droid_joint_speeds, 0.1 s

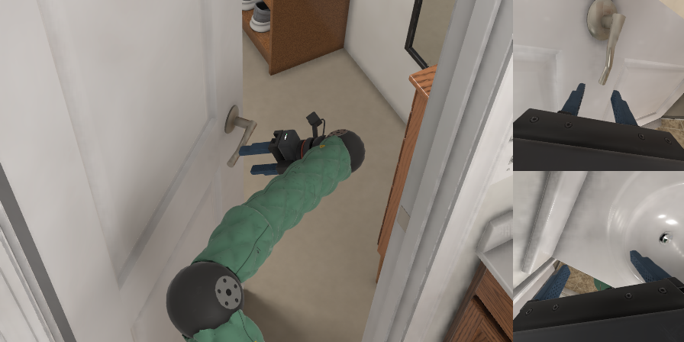R joints 116 23 -95 86 -67 97 -116, 795 14 1009, 0 0 -100, 0 -100 0, 110. L joints -38 137 23 90 70 -97 25, 809 677 964, -4 89 -45, -4 -45 -89, 48. Torso joints 381. Camera -144 375 2328, 56 17 -81, 30 -95 1

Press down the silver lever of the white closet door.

[0.02, -0.01, 0.02, -0.02, 0.01, 0.03, -0.01, 0.00, 0.03, 0.01, 0.00, -0.01, 0.01, -0.01, -0.03, 0.56, -0.084]
